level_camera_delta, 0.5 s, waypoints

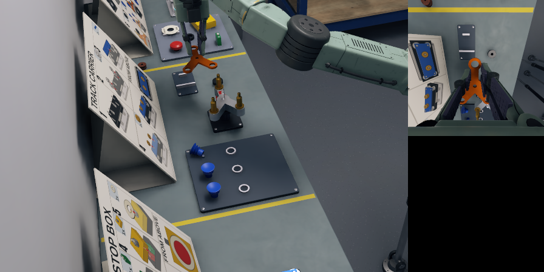R -89 782 1262, -1 100 0, 98 1 20, 20. Camera 923, -5 66 75, 100 8 0

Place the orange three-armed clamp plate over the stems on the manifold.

R557490408500500499480
